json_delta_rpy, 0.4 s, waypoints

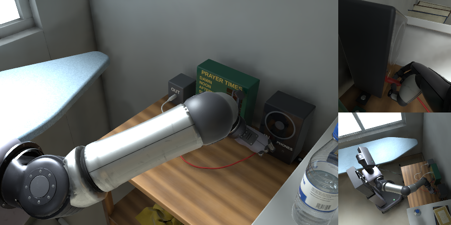R 513 -483 802, 53 -26 -81, -45 -89 0, 0, tips 10 30 89, 15 47 91, 6 38 52, -8 36 47. Base. Camera -206 -471 1473, 73 28 -63, 35 -94 -1

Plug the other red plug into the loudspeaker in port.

{"arm": {"position": {"x": -2.1, "y": 1.3, "z": 0.2}, "rotation": {"roll": -0.1, "pitch": -0.3, "yaw": 0.5}, "thumb": {"thumb_x": 7.2, "thumb_y": 19.6, "thumb_z": -12.1}, "index": {"index_x": 4.8, "index_y": -19.8, "index_z": -14.6}, "middle": {"middle_x": 0.0, "middle_y": -0.7, "middle_z": 0.6}, "ring": {"ring_x": 0.0, "ring_y": -0.1, "ring_z": 0.0}}, "base": {"forward": 0.2, "left": -0.1, "turn_left": 0.0}}
